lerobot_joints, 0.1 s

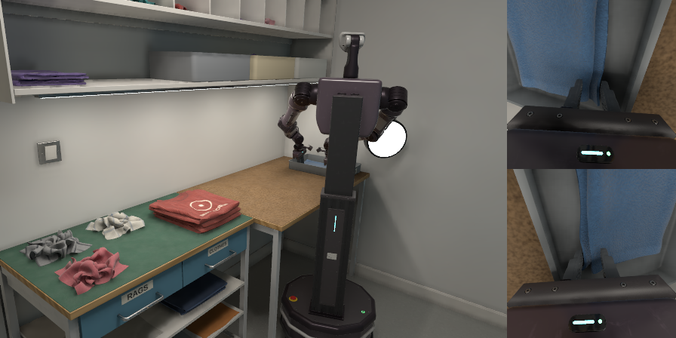R joints 45 -11 -61 38 -30 -63 17, 570 70 832, 32 -13 -94, 87 -34 35, 30. L joints 44 23 -32 37 -48 -33 -53, 658 287 834, 32 -13 -94, -87 35 -35, 30. Torso joints 862. Base. Camera -1873 -29 1517, 93 24 -28, 26 -96 3
{"right_j1.pos": 44.6, "right_j2.pos": -11.2, "right_j3.pos": -61.2, "right_j4.pos": 37.7, "right_j5.pos": -30.4, "right_j6.pos": -63.2, "right_j7.pos": 16.5, "right_grip.pos": 27, "left_j1.pos": 43.8, "left_j2.pos": 23.5, "left_j3.pos": -32.5, "left_j4.pos": 37.0, "left_j5.pos": -47.8, "left_j6.pos": -32.8, "left_j7.pos": -53.2, "left_grip.pos": 28, "t1.pos": 862.1, "forward.pos": 0.0, "left.pos": 0.0, "turn_left.pos": 0.0}

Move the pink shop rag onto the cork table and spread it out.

{"right_j1.pos": 45.4, "right_j2.pos": -11.5, "right_j3.pos": -59.7, "right_j4.pos": 37.0, "right_j5.pos": -34.4, "right_j6.pos": -63.2, "right_j7.pos": 18.6, "right_grip.pos": 27, "left_j1.pos": 44.7, "left_j2.pos": 23.3, "left_j3.pos": -32.3, "left_j4.pos": 36.3, "left_j5.pos": -49.9, "left_j6.pos": -34.4, "left_j7.pos": -52.3, "left_grip.pos": 27, "t1.pos": 861.3, "forward.pos": 0.0, "left.pos": 0.1, "turn_left.pos": 0.0}
